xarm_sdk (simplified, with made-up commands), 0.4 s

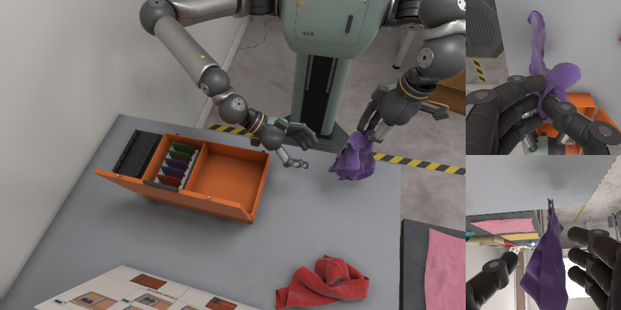R 543 14 171, 1 83 -55, -100 1 0, 50, tips 0 -35 145, 23 33 147, 0 33 147, -23 33 147. L 535 149 294, -2 -23 -97, 100 -7 -1, 0, tips 0 7 144, 23 -7 145, 0 -11 147, -23 -6 145. Base. Camera 1040 26 896, -51 -23 -83, -29 95 -9
right.set_servo_cartesian([543.3, 14.0, 171.1, 179.9, 56.5, -90.6])
right.set_gripper_position(338)
right.move_thumb(0.0, -34.8, 144.7)
right.move_index(23.0, 32.6, 146.5)
right.move_middle(0.0, 33.0, 147.0)
right.move_ring(-23.0, 32.6, 146.6)
left.set_servo_cartesian([535.1, 149.3, 293.6, -179.7, 13.6, 86.3])
left.set_gripper_position(2)
left.move_thumb(0.0, 7.0, 143.6)
left.move_index(23.0, -6.6, 145.1)
left.move_middle(0.0, -11.0, 147.1)
left.move_ring(-23.0, -6.1, 145.2)
base.move(0.0, 0.0, 0.0)

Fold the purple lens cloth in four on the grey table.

right.set_servo_cartesian([542.4, 14.2, 166.0, 180.0, 57.2, -90.5])
right.set_gripper_position(335)
right.move_thumb(0.0, -34.9, 144.6)
right.move_index(23.0, 32.5, 146.6)
right.move_middle(0.0, 32.9, 147.1)
right.move_ring(-23.0, 32.5, 146.6)
left.set_servo_cartesian([534.5, 149.3, 296.0, -179.4, 13.1, 104.2])
left.set_gripper_position(0)
left.move_thumb(0.0, 4.7, 142.6)
left.move_index(23.0, -6.9, 145.3)
left.move_middle(0.0, -5.8, 145.2)
left.move_ring(-23.0, -5.9, 145.2)
